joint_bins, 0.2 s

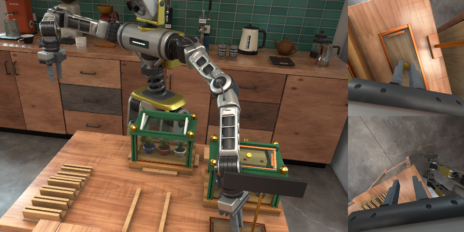R joints 111 59 -103 116 -79 89 133, 390 -241 282, 0 0 -100, -98 -22 0, 32. L joints 68 64 -113 38 -78 50 68, 384 686 23, 0 28 -96, 100 0 0, 15. Torso joints 480. Base. Camera 1037 899 735, -71 -53 -46, -61 79 5

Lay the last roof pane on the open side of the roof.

128 128 128 128 128 128 128 74 142 138 125 144 117 135 135 1 128 128 128 128
